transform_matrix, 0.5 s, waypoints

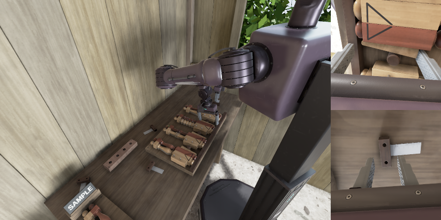R 541 -176 861, 1 0 -100, 58 -81 0, 38. L 353 50 862, -17 -10 -98, 86 47 -19, 103. Base. Camera -259 608 1546, 74 -32 -59, -43 -90 -6
right matrix: 0.815 0.580 0.005 0.541 0.580 -0.815 -0.002 -0.176 0.003 0.005 -1.000 0.861; gripper: 0.038
left matrix: -0.483 0.860 -0.167 0.353 0.876 0.472 -0.099 0.050 -0.006 -0.194 -0.981 0.862; gripper: 0.103
base: 0.000 0.000 0.000

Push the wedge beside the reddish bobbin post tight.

right matrix: 0.815 0.580 0.003 0.541 0.580 -0.815 0.009 -0.177 0.008 -0.006 -1.000 0.861
left matrix: -0.484 0.857 -0.180 0.355 0.875 0.473 -0.102 0.051 -0.002 -0.207 -0.978 0.863; gripper: 0.110
